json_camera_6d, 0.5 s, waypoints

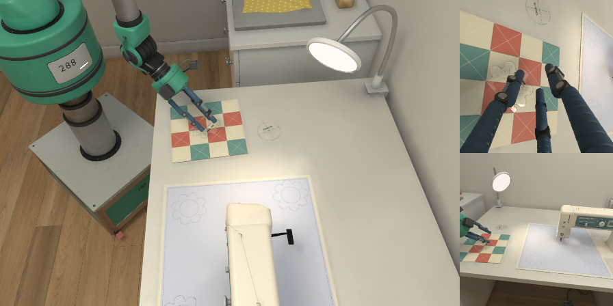R -73 -103 1175, 64 66 39, 62 -14 -77, 45. Camera 951, -5 -58 -81
{"arm": {"position": [-0.073, -0.103, 1.175], "rotation": [0.456, -0.734, 0.503, 0.622, -0.141, -0.770], "gripper": 0.045}}

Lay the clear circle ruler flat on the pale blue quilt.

{"arm": {"position": [0.044, -0.107, 1.170], "rotation": [0.392, -0.758, 0.522, 0.647, -0.176, -0.742], "gripper": 0.087}}
